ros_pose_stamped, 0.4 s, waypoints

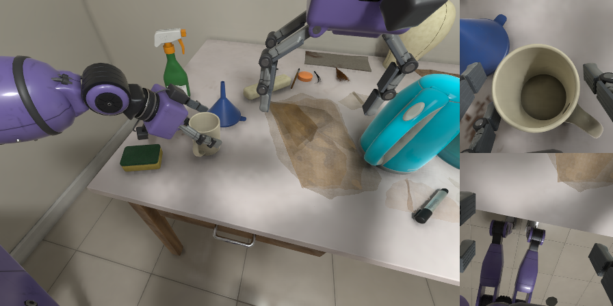R 486 -42 259, 0 0 -100, 0 -100 0, 128. L 588 176 66, 49 -51 -71, -72 -69 0, 106. Head 14 50. Camera 221 19 437, 62 16 -77, 25 -97 0
right_pose: {position: {x: 0.4862, y: -0.0420, z: 0.2595}, orientation: {x: -1.000, y: 0.000, z: 0.000, w: 0.000}}
right_gripper: {position: 0.1279}
left_pose: {position: {x: 0.5882, y: 0.1758, z: 0.0658}, orientation: {x: 0.849, y: -0.363, z: 0.352, w: 0.152}}
left_gripper: {position: 0.1057}
head: {pan: 0.249, tilt: 0.872}

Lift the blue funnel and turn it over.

right_pose: {position: {x: 0.4863, y: -0.0419, z: 0.2595}, orientation: {x: -1.000, y: 0.000, z: 0.000, w: 0.000}}
left_pose: {position: {x: 0.5803, y: 0.1838, z: 0.1366}, orientation: {x: 0.849, y: -0.363, z: 0.352, w: 0.152}}
head: {pan: 0.249, tilt: 0.870}
